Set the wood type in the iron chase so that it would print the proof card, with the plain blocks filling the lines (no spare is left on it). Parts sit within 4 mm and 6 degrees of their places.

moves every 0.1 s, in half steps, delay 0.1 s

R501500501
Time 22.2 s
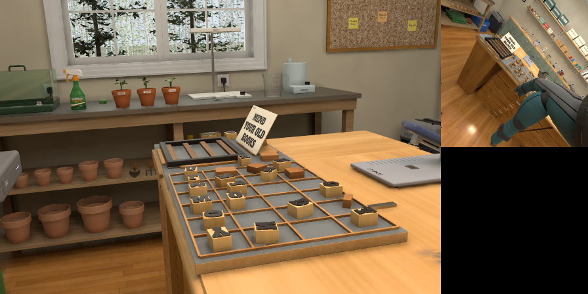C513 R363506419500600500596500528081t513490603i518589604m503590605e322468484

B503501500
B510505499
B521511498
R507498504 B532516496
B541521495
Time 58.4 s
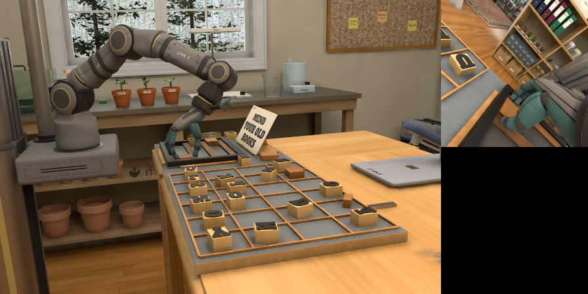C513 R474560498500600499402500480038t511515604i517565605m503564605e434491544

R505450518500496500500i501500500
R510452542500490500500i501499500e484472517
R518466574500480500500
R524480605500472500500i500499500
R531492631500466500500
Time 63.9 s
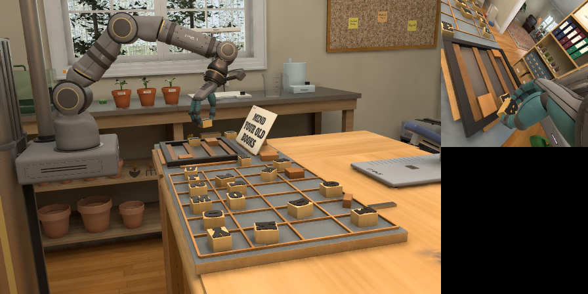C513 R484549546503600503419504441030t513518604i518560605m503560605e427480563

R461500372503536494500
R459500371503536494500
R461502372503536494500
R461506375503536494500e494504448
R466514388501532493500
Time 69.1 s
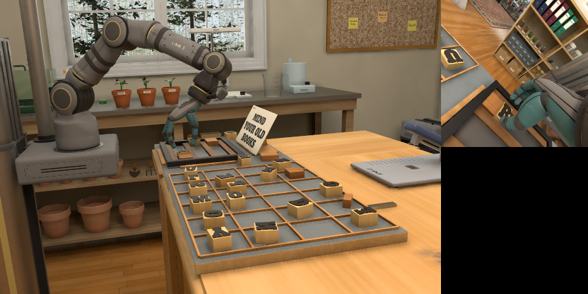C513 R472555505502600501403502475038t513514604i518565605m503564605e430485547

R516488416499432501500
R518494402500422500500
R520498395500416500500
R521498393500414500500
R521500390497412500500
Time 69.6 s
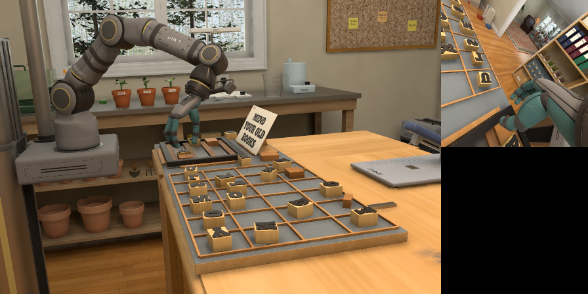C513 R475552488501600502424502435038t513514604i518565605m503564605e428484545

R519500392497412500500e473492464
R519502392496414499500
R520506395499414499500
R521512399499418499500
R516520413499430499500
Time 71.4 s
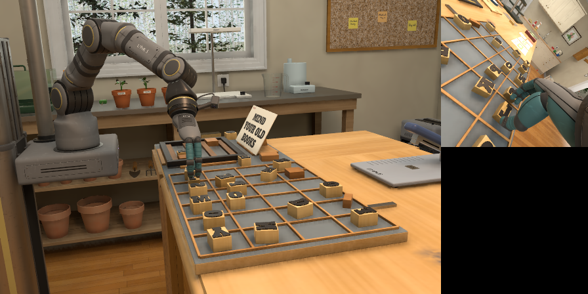C513 R482559452500600500514500401038t513514604i518565605m503565605e421487528

R501528501
R500520500
R499510501
hold
hold
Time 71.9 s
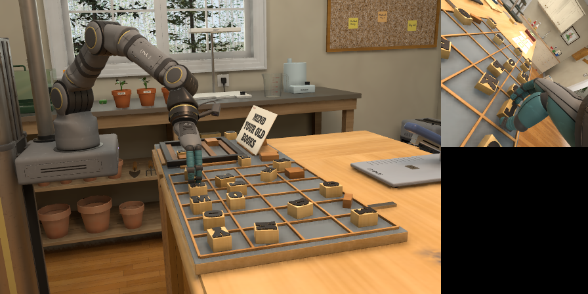C513 R482563452500600499513499401039t513514604i518565605m503565605e423488529

R501502499503500500500
hold
hold
hold
hold
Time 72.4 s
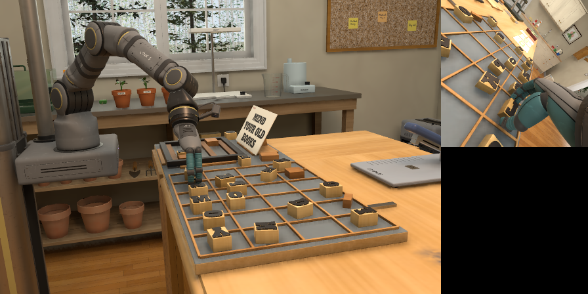C513 R482563452500600500513501401039t513514604i518565605m503565605e423489528

Rt500505500i500496500m500495500
hold
Rt500505500i500496500m500495500
Rt500501500i499500500m500499500
Rt500506499i499497500m500498499
Rt501511498i499494499m500497499
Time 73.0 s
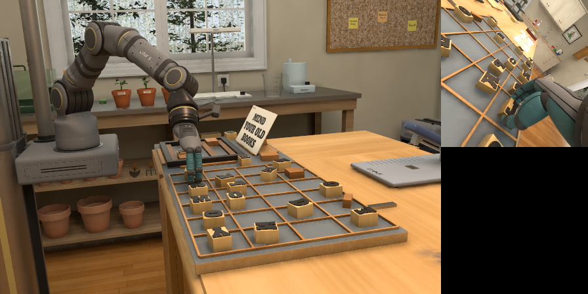C513 R482563452500600500513501401032t513517605i518562605m503561606e423489528

Rt501513497i500492498m500496498
hold
Rt500513497i500491498m500494498
Rm500494499
hold
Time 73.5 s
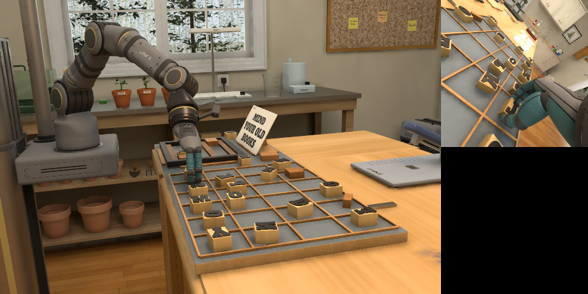C513 R482563452500600500513501401030t513519604i518561605m503561605e423489528

hold
R501492501
R501478501
R501458501
R500438500
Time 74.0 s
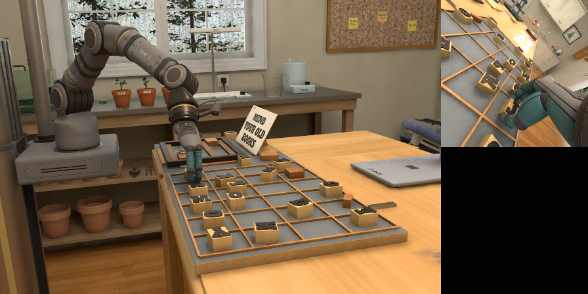C513 R483562452500600500513500401029t513519604i518560605m503560605e423488528

R497432503500498500500
R493436507500496500500
R479454522500488500500
R462474541501478501500
R440488564501464501500
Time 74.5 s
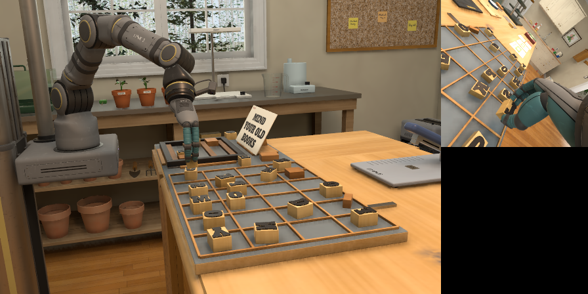C513 R480549455500600500519500402029t513519604i518560605m503560605e417481532

R422496586504452501500
R414498600504444501500
R414498606506438503500
R425500608504438504500
R435500609504436504500
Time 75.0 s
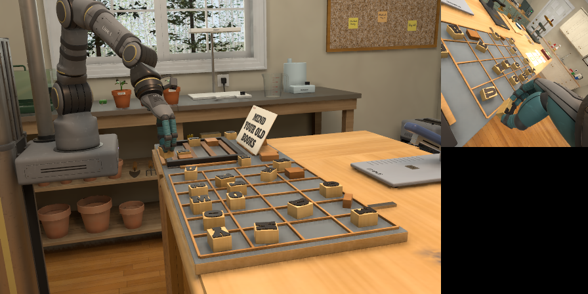C513 R464549472498600502551503414029t513519604i518560605m503560605e401470541

R451500610504438504500
R466500611504438504500
R485500612504438504500
R502500612504436504500
R519498614504436504500
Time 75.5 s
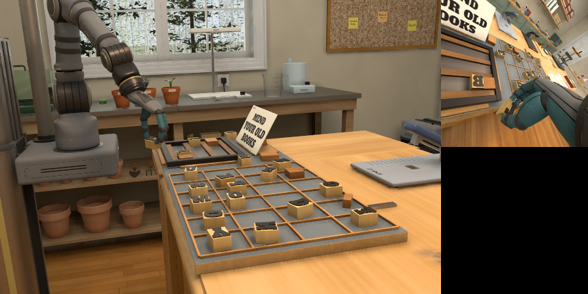C513 R455549495494600502582506444029t513519604i518560605m503560605e390464556

R536498614504436504500
R550498616504436504500
R564500616504436504500
R573502615503438506500
R583508614502440504500
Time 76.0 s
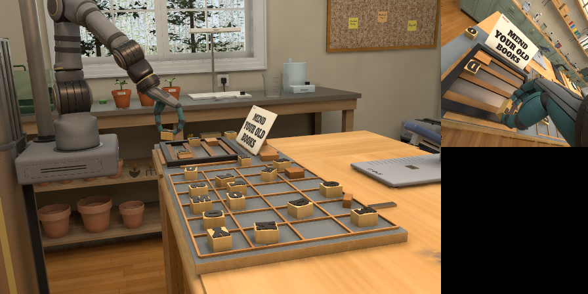C513 R465549521490599500599510491029t513519604i518560605m503560605e388464562

R579516602502446504500
R569524584501454501500
R550526561501468501500
R531524537501480501500
R515516517
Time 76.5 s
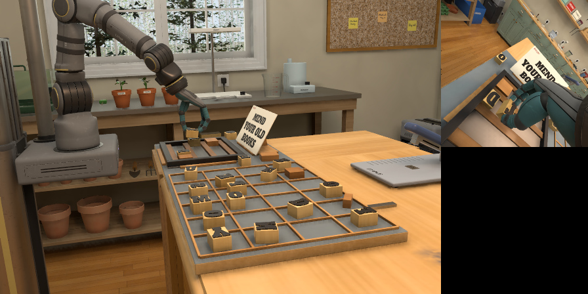C513 R477553537488599497597513520029t513519604i518560605m503560605e394465556

R506508505
hold
hold
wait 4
R501496501486498495500
R502492504476496491500
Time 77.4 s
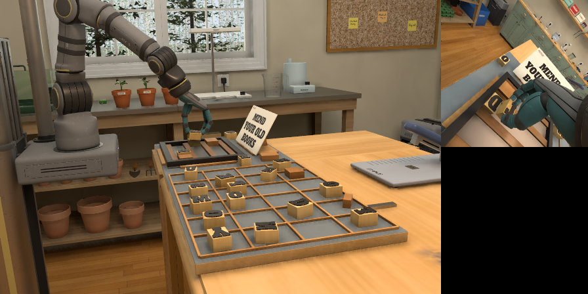C513 R478554538487599498597513522029t513519604i518560605m503560605e396465554

R502492504476494491500
hold
hold
hold
hold
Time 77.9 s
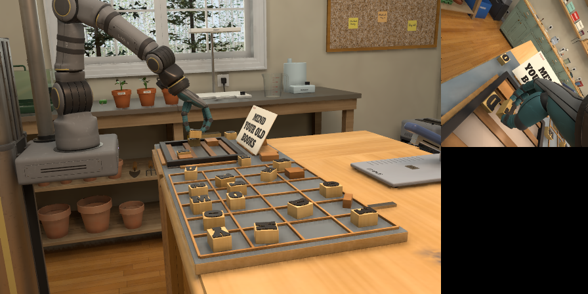C513 R478553538492599486597511524029t513519604i518560605m503560605e394464557

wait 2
R501506501497502500500
R500514503
R500524503
R500528500499500501500
R501526499
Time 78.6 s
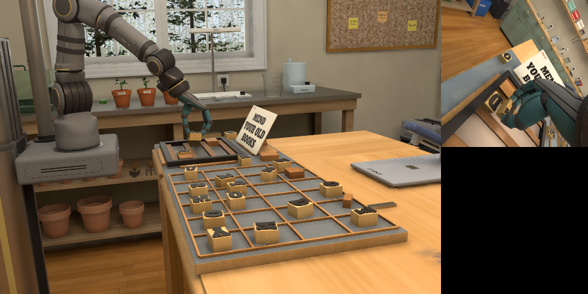C513 R478557539492598484597511523029t513519604i518560605m503560605e395465556

R501522499
R503514500
R504508501501500499500
R502506504503500491500
R499506504504500487500
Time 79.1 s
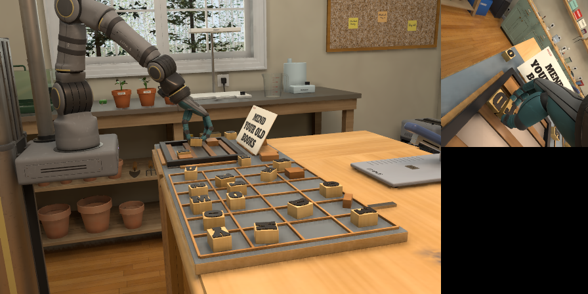C513 R479560538492598484597512523029t513519604i518560605m503560605e396465555

R494508503504500481500
R493508502504500481500
R494506500502500486500
hold
hold
